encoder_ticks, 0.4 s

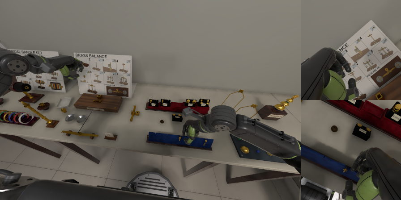R joints 50 54 -59 136 64 -89 82, 311 -131 73, -43 27 -86, 90 -1 -44, 12, tips 17 28 107, 18 66 108, 6 44 74, -10 41 66, -22 39 60. L joints 19 80 2 109 78 -55 11, 502 412 270, 37 -7 -93, -91 17 -37, 6, tips 18 -32 106, 18 -63 108, 6 -43 74, -10 -40 66, -22 -40 59. Torso joints 444. Base. Camera 101 10 553, 68 8 -73, 11 -99 0
2613,2663,1380,3600,2780,1035,2977,12,17,28,107,18,66,108,6,44,74,-10,41,66,-22,39,60,2270,2959,2067,3290,2932,1422,2173,6,18,-32,106,18,-63,108,6,-43,74,-10,-40,66,-22,-40,59,444,0,0,2048

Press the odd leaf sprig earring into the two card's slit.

2610,2662,1378,3598,2775,1038,2975,12,17,28,107,17,65,108,6,44,74,-10,41,66,-21,39,60,2270,2959,2067,3290,2932,1422,2173,6,17,-32,106,18,-62,108,6,-43,73,-10,-40,65,-21,-39,58,444,0,0,2048
